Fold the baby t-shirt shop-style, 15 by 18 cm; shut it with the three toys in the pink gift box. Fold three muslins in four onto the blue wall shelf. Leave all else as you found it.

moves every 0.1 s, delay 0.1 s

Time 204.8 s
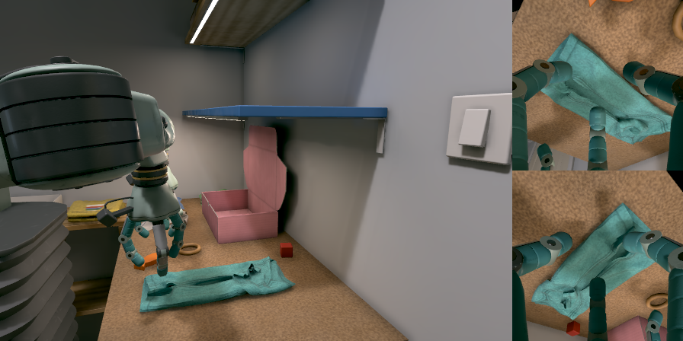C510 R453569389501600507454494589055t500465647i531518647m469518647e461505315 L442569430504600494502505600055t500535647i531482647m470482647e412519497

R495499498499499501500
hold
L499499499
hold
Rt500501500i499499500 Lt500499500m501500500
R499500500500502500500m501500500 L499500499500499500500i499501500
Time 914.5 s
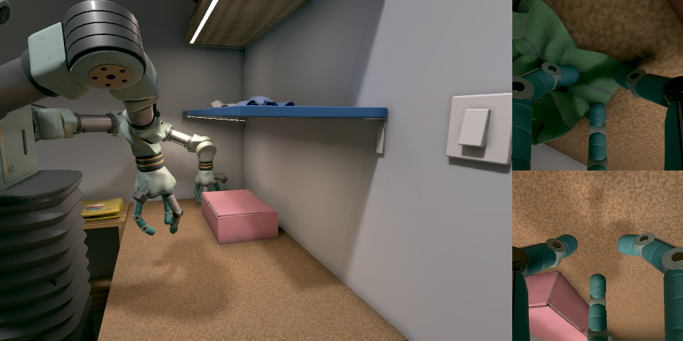C510 R444569435510598516415500553044t500470647i526515647m474515647e447480363 L448594576500599510505510401039t500527646i525486646m476486646e383510553

L485500496
L486501496
L488501497
L491501498t500503502
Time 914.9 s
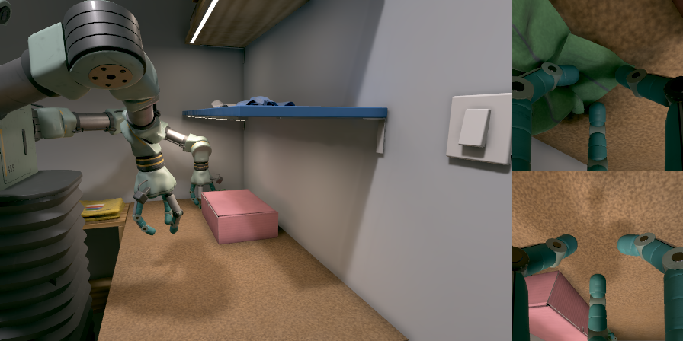C510 R444569435510598516415500553044t500470647i526515647m474515647e447480363 L443594575500599510505510401040t500528646i525486646m476486646e378508557

hold
L496501499
L497501499t500504501
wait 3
L498501499500503500500
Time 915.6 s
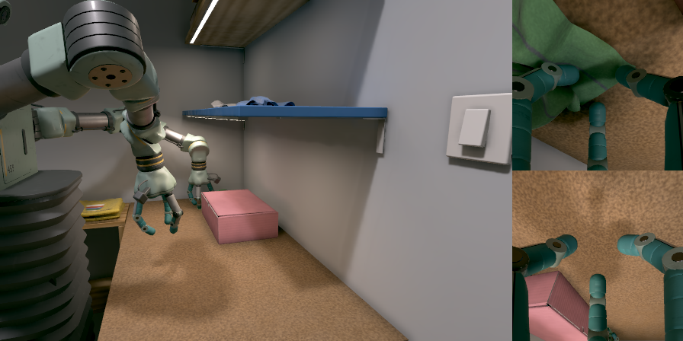C510 R444569435510598516415500553044t500470647i526515647m474515647e447480363 L441594575500599510505510401040t500528647i525486646m476486646e377508558

L499501499499507501500
L499502499498511501500
L500502498497514501500
L501502498497516501500
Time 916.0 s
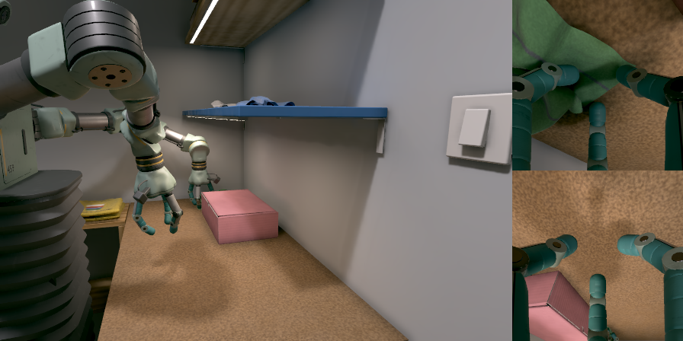C510 R444569435510598516415500553044t500470647i526515647m474515647e447480363 L442594575500600508496508400040t500528647i525486646m476486646e377509557

L501501499497517501500t500504501
L501501499497517501500
L501502499497516501500
L501501498497514501500
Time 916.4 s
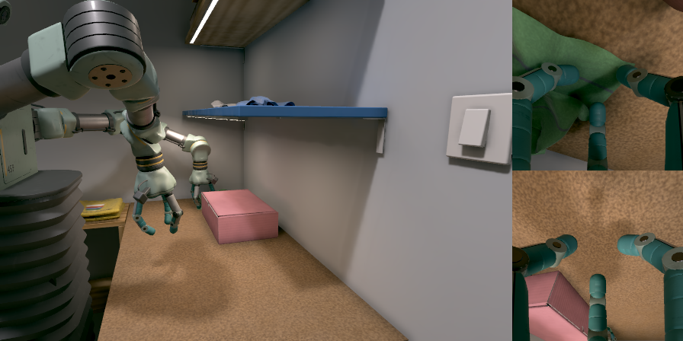C510 R444569435510598516415500553044t500470647i526515647m474515647e447480363 L443595575500600503474503403041t500529647i525486646m476486646e378510557

L500501498498511501500
L499501499499506500500
Lt500502501
hold
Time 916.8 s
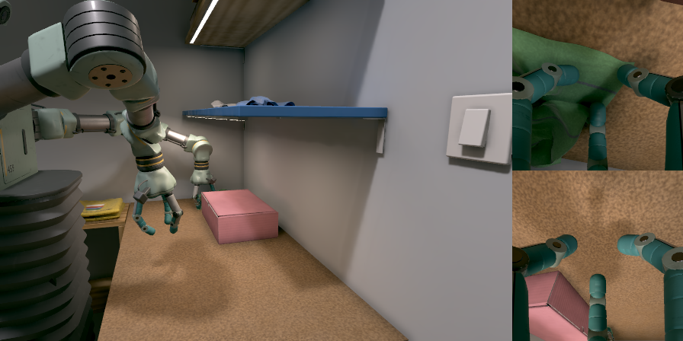C510 R444569435510598516415500553044t500470647i526515647m474515647e447480363 L443595574500600500463500407041t500529647i524486646m475486646e379511556

hold
L498501499
L498502499
L498503499t500501500
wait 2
Lm500500501
Lt500498499i497502499m503502499
L498503499t500492498i491506497m510505497
Lt500487495i484509493m516509493
